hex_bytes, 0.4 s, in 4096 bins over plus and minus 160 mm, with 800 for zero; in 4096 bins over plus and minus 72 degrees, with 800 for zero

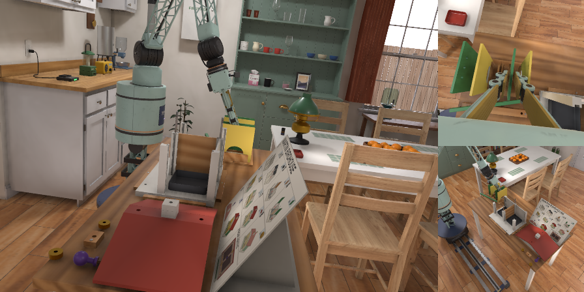R 109 332 1508, 42 91 -3, -9 1 -100, 20. Base. Camera 496, 3 28 96, 99 -11 0

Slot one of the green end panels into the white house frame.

80080A7FA800800800FFE800800800
